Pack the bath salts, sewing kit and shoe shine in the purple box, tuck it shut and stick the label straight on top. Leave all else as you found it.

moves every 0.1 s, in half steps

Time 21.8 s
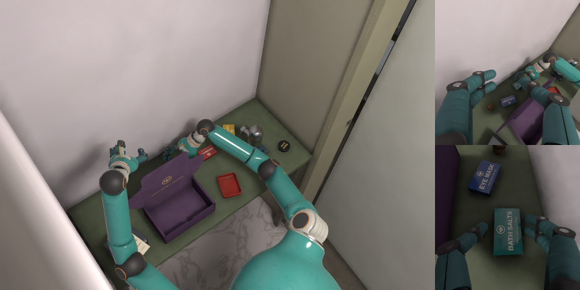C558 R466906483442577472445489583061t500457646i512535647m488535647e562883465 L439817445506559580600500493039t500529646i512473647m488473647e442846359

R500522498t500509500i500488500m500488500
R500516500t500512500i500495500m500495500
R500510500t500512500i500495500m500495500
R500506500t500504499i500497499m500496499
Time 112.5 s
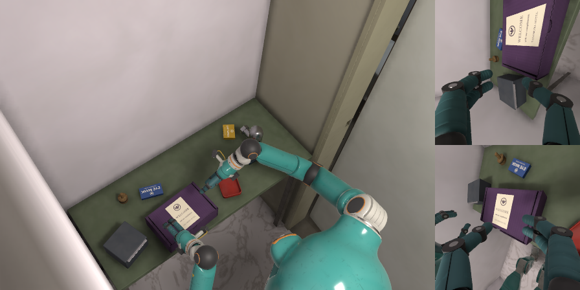C558 R502871441438574475541558570050t500466646i512533647m488534647e600868453 L472871396450564558542577451049t500534645i512467646m488467647e495886309

hold
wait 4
R500504500
hold
R500502500
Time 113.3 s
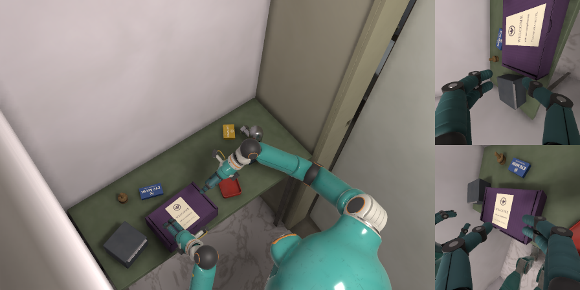C558 R502871441438574475541558570050t500466646i512533647m488534647e600868453 L472871396450564558542577451049t500534645i512467646m488467647e495886309

hold
hold
hold
hold
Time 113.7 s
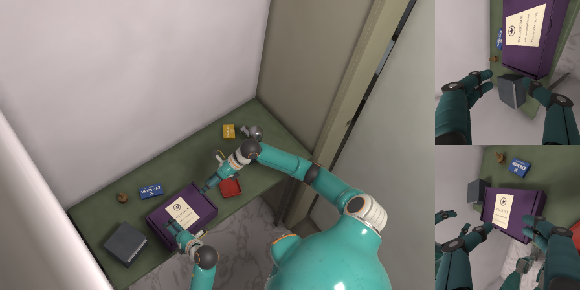C558 R502871441438574475541558570050t500466646i512533647m488534647e600868453 L472871396450564558542577451049t500534645i512467646m488467647e495886309

hold
hold
hold
hold
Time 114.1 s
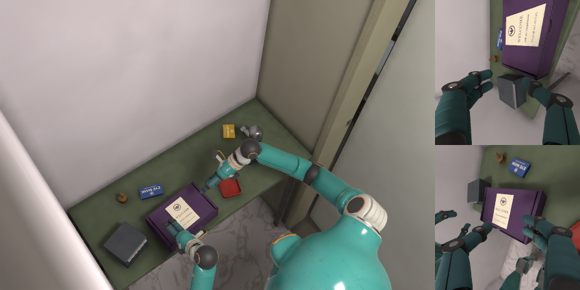C558 R502871441438574475541558570050t500466646i512533647m488534647e600868453 L472871396450564558542577451049t500534645i512467646m488467647e495886309

done
